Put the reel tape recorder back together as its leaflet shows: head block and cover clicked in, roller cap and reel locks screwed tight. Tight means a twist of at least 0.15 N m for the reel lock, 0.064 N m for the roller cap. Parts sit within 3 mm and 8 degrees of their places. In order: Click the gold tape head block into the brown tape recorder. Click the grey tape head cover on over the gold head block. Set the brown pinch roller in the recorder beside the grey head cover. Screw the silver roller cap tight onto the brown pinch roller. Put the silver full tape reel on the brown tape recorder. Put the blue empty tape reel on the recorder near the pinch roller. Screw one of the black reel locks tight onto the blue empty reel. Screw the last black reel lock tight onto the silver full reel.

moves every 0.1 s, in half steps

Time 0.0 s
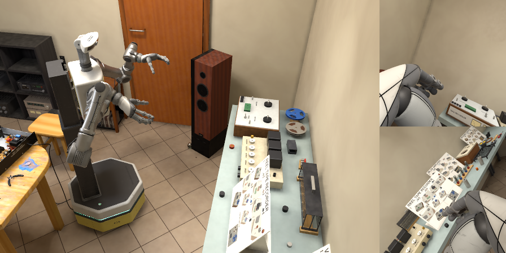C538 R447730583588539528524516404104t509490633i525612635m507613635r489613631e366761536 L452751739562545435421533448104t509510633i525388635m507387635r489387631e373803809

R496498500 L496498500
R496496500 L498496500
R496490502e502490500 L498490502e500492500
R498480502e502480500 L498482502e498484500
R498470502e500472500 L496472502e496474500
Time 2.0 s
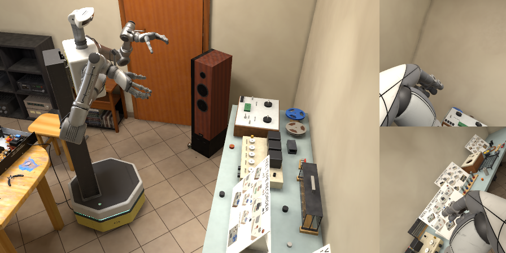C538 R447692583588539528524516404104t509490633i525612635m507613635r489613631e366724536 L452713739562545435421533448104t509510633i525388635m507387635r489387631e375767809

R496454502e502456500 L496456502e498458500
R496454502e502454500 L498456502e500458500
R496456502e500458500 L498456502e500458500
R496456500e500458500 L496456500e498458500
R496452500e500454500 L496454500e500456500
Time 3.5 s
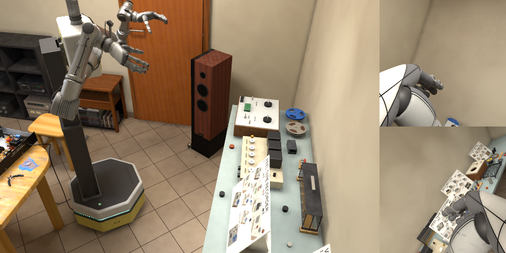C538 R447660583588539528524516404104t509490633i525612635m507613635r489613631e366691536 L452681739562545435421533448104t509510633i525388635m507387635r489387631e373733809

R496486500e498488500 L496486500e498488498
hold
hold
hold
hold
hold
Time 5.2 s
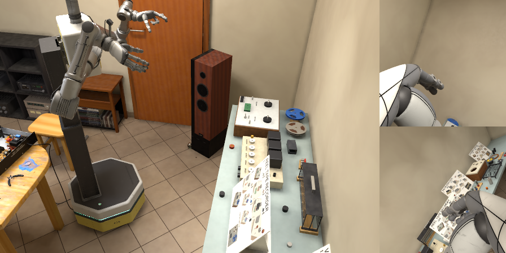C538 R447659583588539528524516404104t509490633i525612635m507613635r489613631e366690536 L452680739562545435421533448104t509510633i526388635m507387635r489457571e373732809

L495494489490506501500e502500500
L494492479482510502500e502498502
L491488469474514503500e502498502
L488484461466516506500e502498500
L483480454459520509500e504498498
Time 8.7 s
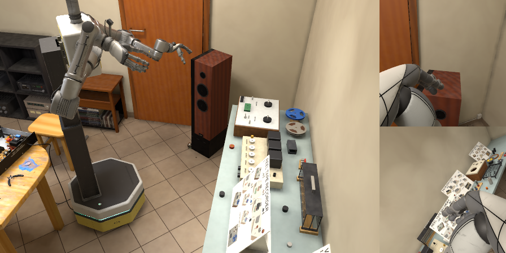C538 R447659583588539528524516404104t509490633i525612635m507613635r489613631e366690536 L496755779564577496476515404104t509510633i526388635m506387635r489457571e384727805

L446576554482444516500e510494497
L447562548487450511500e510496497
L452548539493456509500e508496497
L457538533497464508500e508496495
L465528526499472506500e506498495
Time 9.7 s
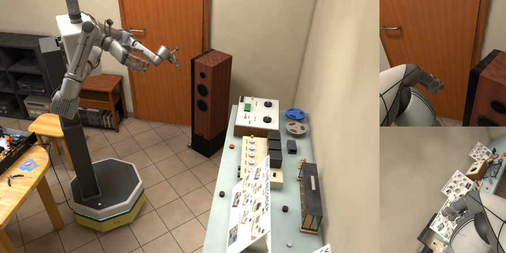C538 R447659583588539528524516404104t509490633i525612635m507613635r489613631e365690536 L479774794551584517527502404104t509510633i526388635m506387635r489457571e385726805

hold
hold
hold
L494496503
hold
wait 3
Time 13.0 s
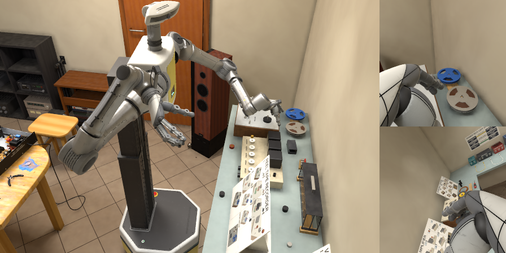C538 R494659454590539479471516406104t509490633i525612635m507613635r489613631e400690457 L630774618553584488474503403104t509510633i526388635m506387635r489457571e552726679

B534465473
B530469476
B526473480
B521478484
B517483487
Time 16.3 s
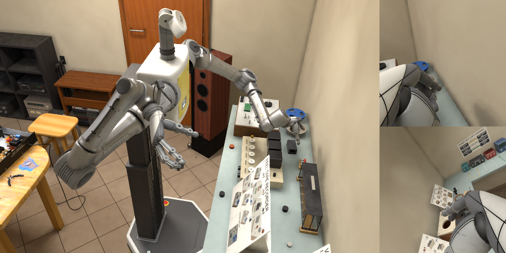C538 R495659430587539471462516409104t509490633i525612635m507613635r489613631e401690441 L645774582551584483465503406079t509510633i519388635m505442610r489457571e575726646

Li498500500m501519465
Li498500500m501505485
Li499500500m500502493
Lm500500495
hold
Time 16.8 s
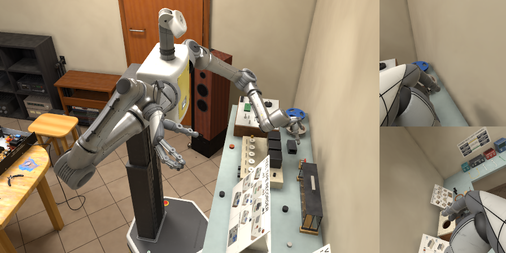C538 R495659430587539471462516409104t509490633i525612635m507613635r489613631e401690441 L645774582551584483465503406074t509510633i516388634m506453581r489457571e575726646

R498502504
R498510504e502510498 Le504506500
R498516504e502518498 L498496502e506512500
R498522504e502522498 Le506516502
R498526504e500526498 Le508518502
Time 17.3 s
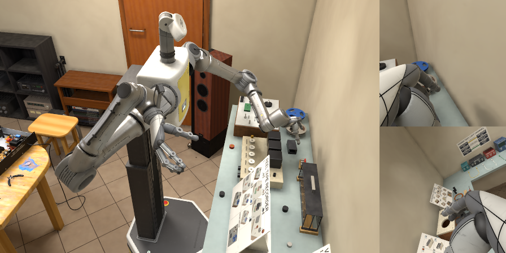C538 R495664430587539471462516409104t509490633i525612635m507613635r489613631e401693441 L645774582551584483465503406074t509510633i516388634m506453581r489457571e576728646

R498532504e500532498 Le508522502
R498534504e502536498 Le508524502
R498536502e502538498 Le508524500
R498540502e500540500 Le510524500
R498540504e500540498 Le510524500
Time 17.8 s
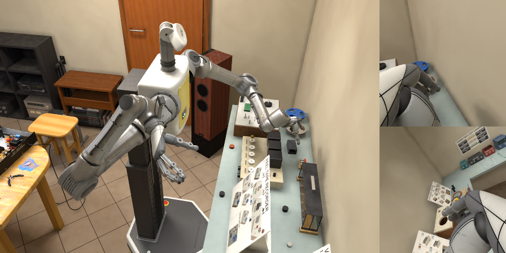C538 R495673430587539471462516409104t509490633i525612635m507613635r489613631e401704441 L644774582551584483465503406074t509510633i516388634m506453581r489457571e578734647

R498540504e502540498 Le510524500
R498538504e502540498 Le510524500
R498538504e502538498 Le510524498
R498534504e502536498 Le508522498
R498530504e502532498 Le506520498
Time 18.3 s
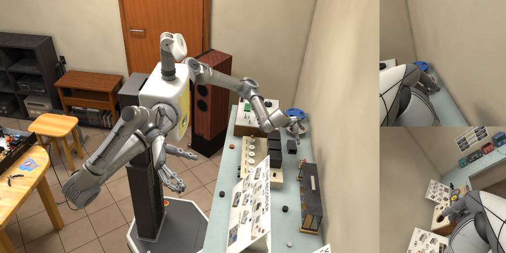C538 R495684430587539471462516409104t509490633i525612635m507613635r489613631e401715441 L645773582551584483465503406074t509510633i516388634m506453581r489457571e581741648

R498524504e500526500 L498500504e506516498
R496520504e500520500 Le506514498
R498514504e500514498 L500500502
R498508502e502510498
R498502502
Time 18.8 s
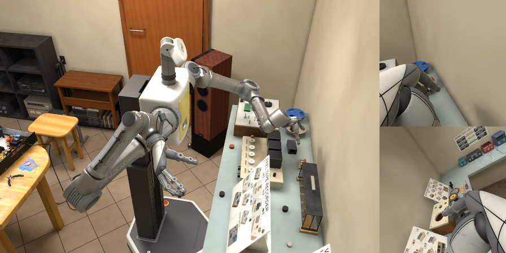C538 R495689430587539471462516409104t509490633i525612635m507613635r489613631e401720440 L645774582551584483465503406074t509510633i516388634m506453581r489457571e582744648

hold
hold
L500508502500500504500t501496501i500502501
L506518500502500508500t501492501i500506501
L512534499505500514500t502490501i500509501
L518548495507500520500t502491500
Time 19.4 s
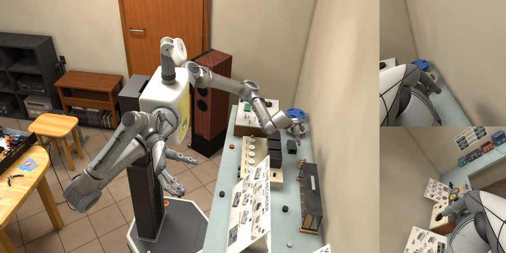C538 R494689430587539471462516409104t509490633i525612635m507613635r489613631e401720441 L646776582548586484465502406065t510504634i517393635m506453581r489457571e582744646

L524562493507500526500t501498500i500505500
L526570493509500528500t501498500i500504500e508500452
L526574491509500530500t500492500i500510501m500500498r500500499e508498444
L524572491509500528500t500501500i499500500m500500499r500499500e505500438
L520568495507500522500t500499500i500501500e500504444
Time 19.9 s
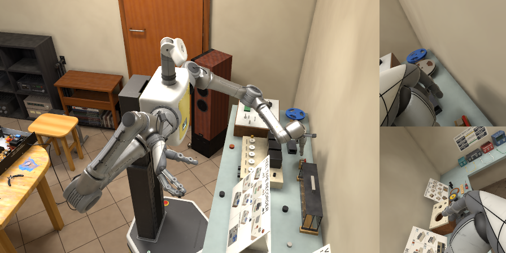C538 R495689430587539471462516409104t509490633i525612635m507613635r489613631e401720441 L652797579522597493465501406050t511494634i516404636m506453579r489457571e583745633

L516560497505500516500t500502499i500497499r500500501
L508544498502500510500
L502528500500500504500t500501500
L500514504
hold
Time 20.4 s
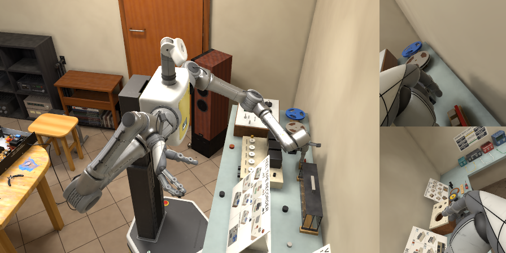C538 R495689430587539471462516409104t509490633i525612635m507613635r489613631e401720441 L654808579513599495465500406054t511497634i516401635m506453580r489457572e583747625

L498498502
hold
hold
hold
L500506502t500498500i500504500
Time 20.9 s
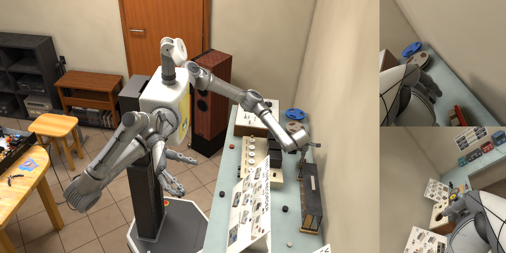C538 R495689430587539471462516409104t509490633i525612635m507613635r489613631e401720441 L654808578513599495465500406054t511497634i516402635m506453580r489457572e583747625

L502516502t501496500i500506500
L502526500
L502532498t501496500
L502534500502500500500i500504500r500500499
L504530500t500491500i500511500m500500498r500500497
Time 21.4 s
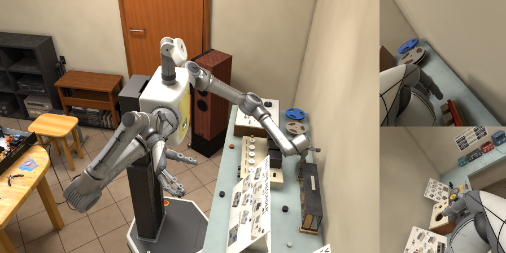C538 R495689430587539471462516409104t509490633i525612635m507613635r489613631e401720441 L655816578513599496465500406044t512491634i516409635m506453580r489457571e581749621

L502522500t500499500i500499500m500500501r500500499
L500514502r500500501
L498508502i500494500
hold
hold
hold
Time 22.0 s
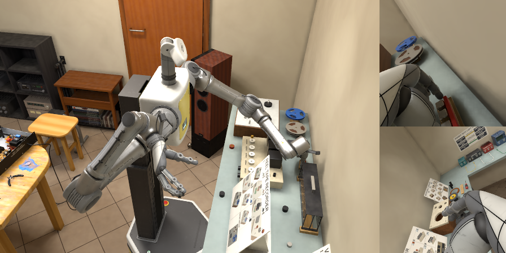C538 R495689430587539471462516409104t509490633i525612635m507613635r489613631e401720441 L656819578513599496465501406045t512491634i516408635m506453581r489456571e580751619

L500496502498500500500t500498500i500504500
Lt501497500i500505500
Li500505500
Lt501497500i500505500
Li500505500
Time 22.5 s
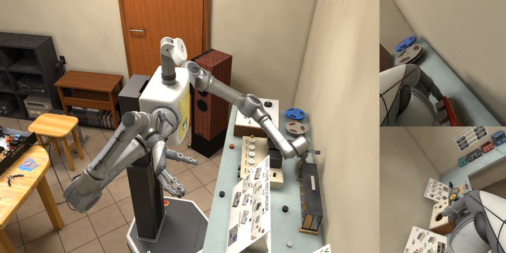C538 R495689430587539471462516409104t509490633i525612635m507613635r489613631e401720441 L656819578513599495465500406038t512487634i516415635m506453581r489456571e580751619

Lt500498500i500505500
Lt500498500i500505500
Lt500498500i500505500
Lt500502500i500499500
Lt500495500i501506499m500500499r500500499
Lt500487499i501514498m500500496r500500497
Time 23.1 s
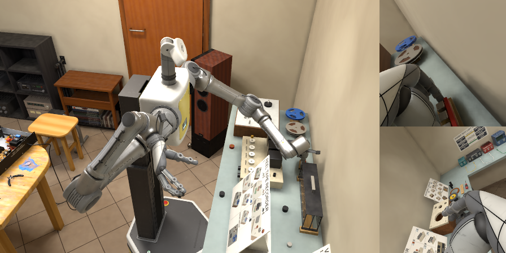C538 R495689430587539471462516409104t509490633i525612635m507613635r489613631e401720441 L656819578513599495465500406034t513486634i517419635m506453580r489456571e580751619

Lt501481497i502519496
Lt501482497m500500497r500500497
Lt501480497i502519496m500500497r500500497
Lt501480497m500500497r500500497
L498492502t501481497m500500497r500500497
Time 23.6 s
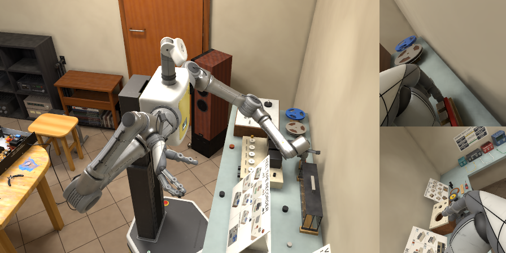C538 R495689430587539471462516409104t509490633i525612635m507613635r489613631e401720441 L656819578513599495465500406032t513485634i517420635m507452574r489456566e580751619

L496486504t501480497m500500497r500499497
L496476504t501481497m500500497r500499497e510486510
L494468506t501481497m500500497r500499497
L492456510t501481497m500500497
L487450513t501481497m500499497r500499498
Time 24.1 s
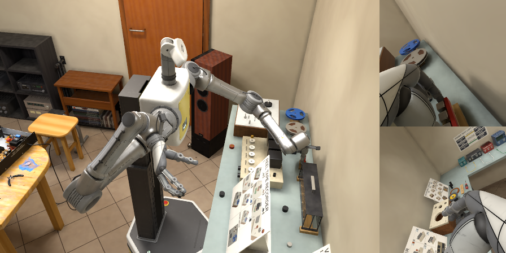C538 R495689430587539471462516409104t509490633i525612635m507613635r489613631e401720441 L655811579513599495465500406032t513485634i517420635m507452569r489455561e582748624

L483444527t501481497
L474440543t501481497r500498499
L465438563500498502500t501481497
L459436576500496502500t501481497e496484590
L456438584t501481497e492480594
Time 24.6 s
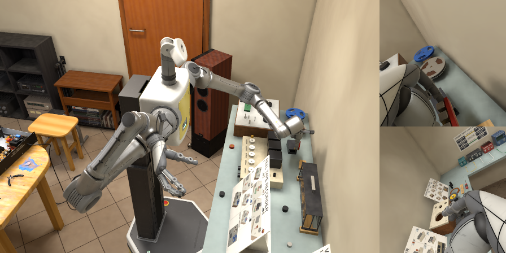C538 R495689430587539471462516409104t509490633i525612635m507613635r489613631e401720441 L647797591513599495466500406033t513485634i517420635m507451568r489453560e582745642

L454436584500496502500t501481497e490470594
L454438584t501481497e494446596
L452438586500496502500t501481497e496422598
L452444590t501481497e486424595
L450454590500496502500t501481497e476434589
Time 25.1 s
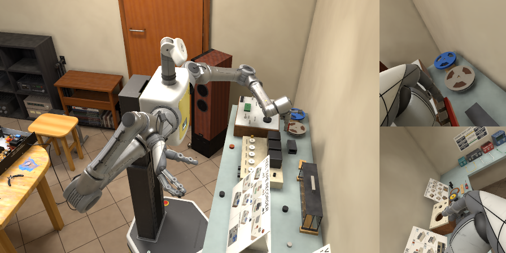C538 R495689430587539471462516409104t509490633i525612635m507613635r489613631e401720441 L634780615514599495469499405033t513485634i517420635m507451568r489453560e579731669

L448470594t501481497e464442591
L448482598502496502500t501481497e454456588
L446490602t501481497e444466586
L444498602500496502500t501481497e434468587
L444504602t501481497e430464581
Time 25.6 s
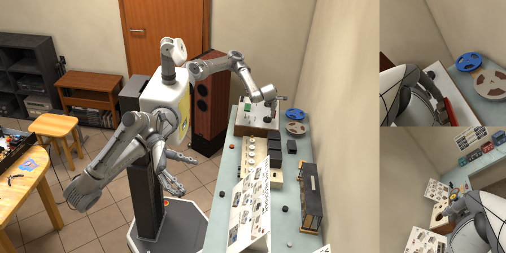C538 R495689431587539471462516409104t509490633i525612635m507613635r489613631e401720441 L620777640514599495472500404033t513485634i517420635m507451568r489453560e565719693

L444506600500496502500t501481497
L446508600t501481497
L446510598500496502500t501481497
L444514598t501481497
L444516598500496500500t501481497
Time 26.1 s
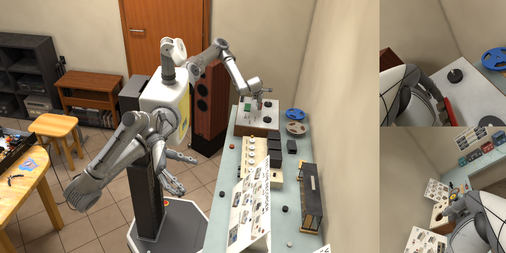C538 R495689431587539471462516409104t509490633i525612635m507613635r489613631e401720440 L607780664513599496474499403033t513485634i517420635m507451568r489453560e544707711

L446518596t501481497
L448520592t501481497
L457524576502498502500t501481497
L468526557t501481497
L480524535500498500500t501481497
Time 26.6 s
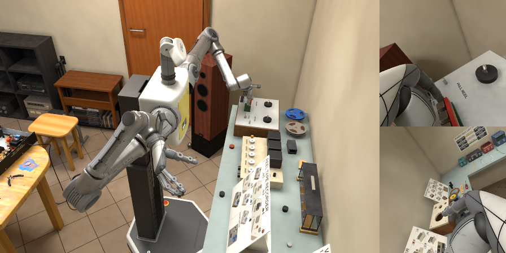C538 R494689431587539471462516409104t509490633i525612635m507613635r489613631e401720440 L594787686513599496476500403033t513485634i517420635m507451568r489453560e528694717

L489520518t501481497
L494510506t501481497
L496502502t501481497
Lt501481497
Lt501481497
Lt501481497
Lt501481497
L500498498t501481497
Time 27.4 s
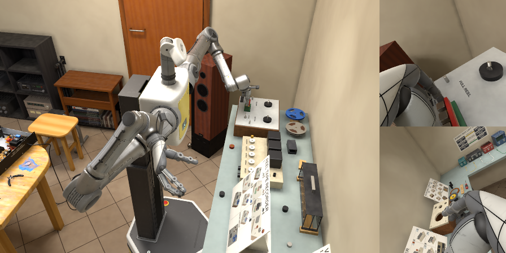C538 R495689431587539471462516409104t509490633i525612635m507613635r489613631e401720440 L593789688513599496476499403033t513485634i517420635m507451568r489453560e527694718

Lt501481497
Lt501481497
Lt501481497
Lt501481497
Lt501481497
L498500500500498500500t501481497
L498506502502496498500t501481497
L498510502502496498500t501481497
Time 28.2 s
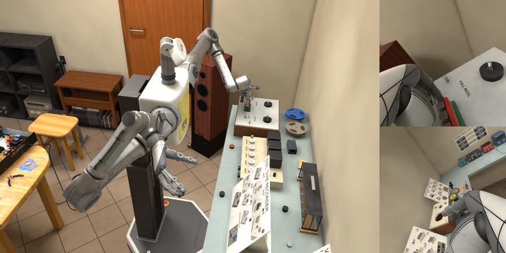C538 R495689431587539471462516409104t509490633i525612635m507613635r489613631e401720440 L593790688514599497478500402033t513485634i517420635m507451568r489453560e527695718

L498514502502496500500t501481497
L498514500t501481497
L498512500t501481497
L498508500t501481497
Lt501481497
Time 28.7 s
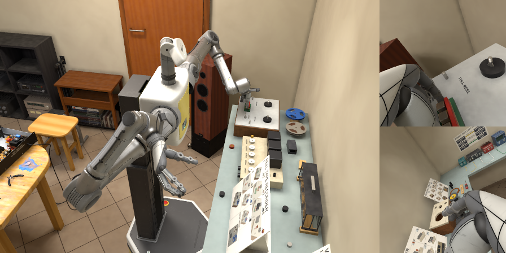C538 R495689431587539471462516409104t509490633i525612635m507613635r489613631e401720440 L593793688513599498480501402033t513485634i517420635m507451568r489453560e529698718

Lt501481497
Lt501481497
Lt501481497
L498498500t501490499i501510498
Lt500501500i500501500
Li500499500
hold
Lt500500499i500499500
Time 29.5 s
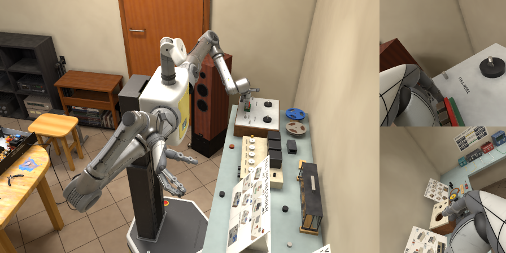C538 R495689431587539471462516409104t509490633i525612635m507613635r489613631e401720440 L593793688514599498480501402036t512487634i517418635m507451568r489453560e529699718

Lt500501500i500499500
L498492500t499504500i500495500m500500501
L498484500t499507500i500490500m500501506r500502505
L498472500t499505500m500502508
L498460500t500501500m500501508r500501506
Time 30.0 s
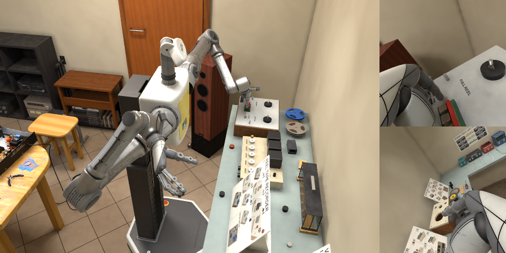C538 R495689431587539471462516409104t509490633i525612635m507613635r489613631e401720440 L593790688514599498479501402046t512493634i517409635m507453573r489455564e528696718

L498458500t500498500m500500506r500501506
L498468500r500501505
L498478500m500500502r500501504
Lm500500501r500501502
Lm500500501
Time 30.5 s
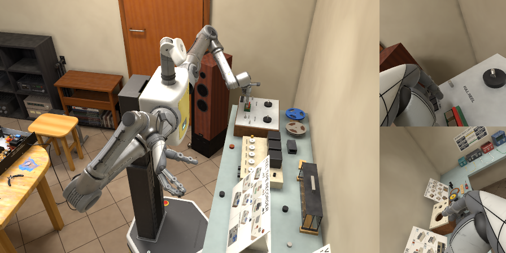C538 R494689431587539471462516409104t509490633i525612635m507613635r489613631e401720440 L593783688514599498480501402044t512491634i517408635m507453579r489456571e526691718

hold
hold
Lt500497501i500496500m500500501
Lt503479502i501479497m500501516r500501507
Lt509449497i506459487m498469549r498491536
Lt514427481i508454479m497412547r494446557
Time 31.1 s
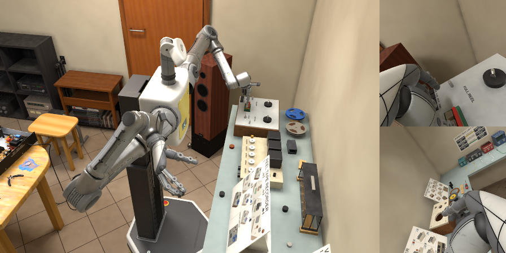C538 R495689431587539471462516409104t509490633i525612635m507613635r489613631e401720440 L593783688514599498480501402033t517456635i520376628m505439620r489455598e526691718

Lt515426464i510465478m499391513r492399532
Lt510454470i507482486m501421483r494400494
Lt505480483i504491492r498441475
Lt501496496i500500501m500494495
Lt499506502i493524519m499522514r500506504
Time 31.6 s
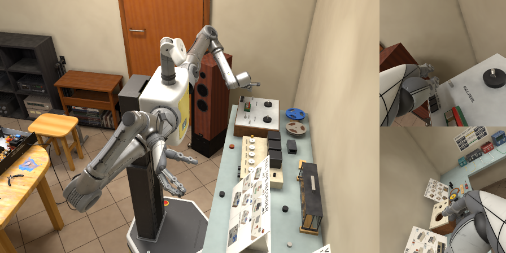C538 R495689431587539471462516409104t509490633i525612635m507613635r489613631e401720440 L593783688514599498480501402036t530398603i528350611m505342617r481344607e526691718

Lt496522499i489560530m499573517r503554524
Lt494541490i492584521m501603480r506598502
Lt494544485i497570506m503580450r507594458
Lt497528483i501543497m502535452r506553447
Lt499512489i502520496
